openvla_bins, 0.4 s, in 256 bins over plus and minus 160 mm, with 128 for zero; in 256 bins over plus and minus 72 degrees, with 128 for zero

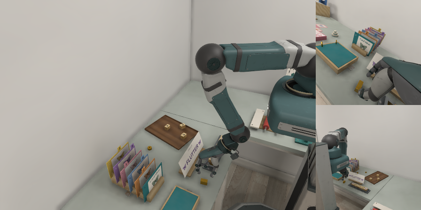R 210 301 968, -5 96 28, -93 -15 33, 25, tips 15 19 124, 15 75 125, 7 43 74. Camera 847, -6 -84 -54

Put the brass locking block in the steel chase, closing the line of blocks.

127 149 136 128 126 126 67 128 128 128 128 128 128 128 128 128
